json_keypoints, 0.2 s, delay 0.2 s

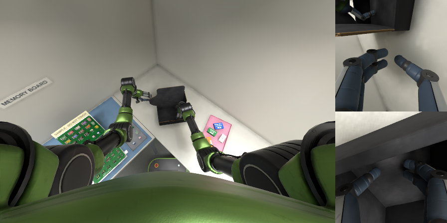R 537 -89 21, -1 17 -99, -100 8 3, 40, tips 0 -28 145, 12 30 146, -12 29 146. L 621 151 132, 9 -70 -71, -9 70 -71, 11, tips 0 15 145, 12 -14 146, -12 -13 146. Base. Head 0 63. Camera 94 1 938, 45 0 -89, 0 -100 0
{"right": {"points": [538.3, -110.0, 139.0, 566.8, -92.0, 20.0, 506.6, -87.0, 21.6], "thumb": [0.0, -28.3, 145.2], "index": [11.5, 29.5, 146.2], "middle": [-11.5, 28.8, 146.3]}, "left": {"points": [610.8, 234.7, 217.2, 619.9, 161.6, 121.2, 622.7, 139.7, 143.2], "thumb": [0.0, 14.6, 145.3], "index": [11.5, -14.0, 146.3], "middle": [-11.5, -13.4, 146.2]}, "base": [0.0, 0.0, 0.000], "head": [-0.001, 1.099]}

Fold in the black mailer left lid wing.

{"right": {"points": [536.4, -110.2, 128.8, 566.3, -91.8, 9.5, 501.4, -86.4, 11.9], "thumb": [0.0, -34.1, 146.3], "index": [11.5, 28.0, 147.6], "middle": [-11.5, 29.5, 146.3]}, "left": {"points": [538.0, 208.8, 215.6, 549.7, 136.6, 119.2, 553.4, 114.2, 141.7], "thumb": [0.0, 14.6, 145.5], "index": [11.5, -14.2, 146.4], "middle": [-11.5, -13.8, 146.3]}, "base": [0.0, -0.1, 0.000], "head": [0.002, 1.099]}
